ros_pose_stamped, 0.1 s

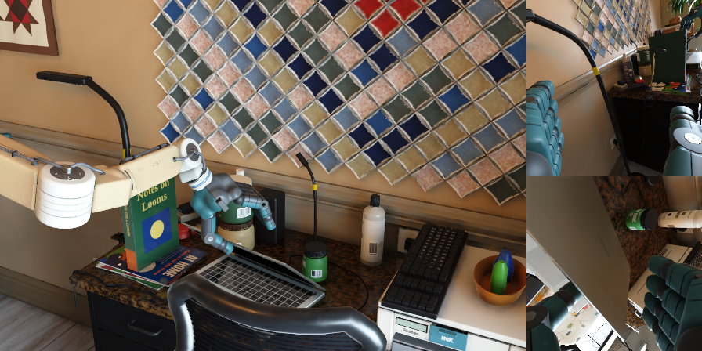R 482 -702 1025, 43 -35 -83, 65 -52 56, 91, tips 0 -60 180, 43 57 183, 14 57 183, -14 57 183, -43 57 183. L 587 352 995, 51 -85 -7, -85 -49 -21, 156, tips 0 97 180, 43 -93 183, 14 -93 183, -14 -93 183, -43 -93 183. Camera -656 -1390 1716, 81 45 -38, 48 -88 -1
right_pose: {position: {x: 0.4819, y: -0.7017, z: 1.0246}, orientation: {x: 0.862, y: 0.414, z: 0.126, w: 0.263}}
right_gripper: {position: 0.0910}
right_thumb: {thumb_x: 0.0000, thumb_y: -0.0596, thumb_z: 0.1802}
right_index: {index_x: 0.0427, index_y: 0.0572, index_z: 0.1832}
right_middle: {middle_x: 0.0142, middle_y: 0.0572, middle_z: 0.1832}
right_ring: {ring_x: -0.0142, ring_y: 0.0572, ring_z: 0.1832}
right_little: {little_x: -0.0427, little_y: 0.0572, little_z: 0.1832}
left_pose: {position: {x: 0.5869, y: 0.3524, z: 0.9954}, orientation: {x: 0.596, y: -0.425, z: 0.625, w: 0.271}}
left_gripper: {position: 0.1564}
left_thumb: {thumb_x: 0.0000, thumb_y: 0.0966, thumb_z: 0.1802}
left_index: {index_x: 0.0427, index_y: -0.0934, index_z: 0.1834}
left_middle: {middle_x: 0.0142, middle_y: -0.0934, middle_z: 0.1834}
left_ring: {ring_x: -0.0142, ring_y: -0.0934, ring_z: 0.1834}
left_little: {little_x: -0.0427, little_y: -0.0934, little_z: 0.1834}

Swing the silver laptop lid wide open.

right_pose: {position: {x: 0.5164, y: -0.7068, z: 1.0565}, orientation: {x: 0.854, y: 0.410, z: 0.139, w: 0.288}}
right_gripper: {position: 0.0873}
right_thumb: {thumb_x: 0.0000, thumb_y: -0.0559, thumb_z: 0.1804}
right_index: {index_x: 0.0427, index_y: 0.0575, index_z: 0.1832}
right_middle: {middle_x: 0.0142, middle_y: 0.0575, middle_z: 0.1832}
right_ring: {ring_x: -0.0142, ring_y: 0.0575, ring_z: 0.1832}
right_little: {little_x: -0.0427, little_y: 0.0575, little_z: 0.1832}
left_pose: {position: {x: 0.5868, y: 0.3525, z: 0.9953}, orientation: {x: 0.596, y: -0.425, z: 0.626, w: 0.271}}
